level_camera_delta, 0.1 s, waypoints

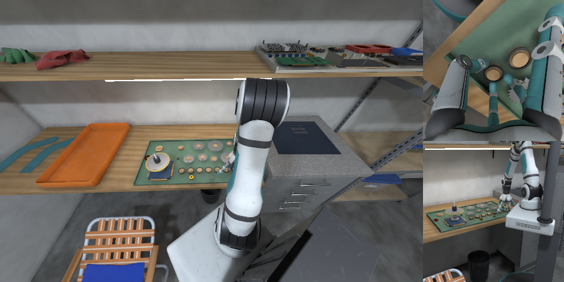R 149 749 501, 0 100 0, -4 0 100, 41, tips 0 -28 147, 108 -35 133, 17 23 147, -17 23 147, -113 -37 129. Base. Camera 781, 0 71 71, 100 0 0

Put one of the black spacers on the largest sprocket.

R500500500500500499484t500504498i504499496m498498499r501498499l500500500 B501501499
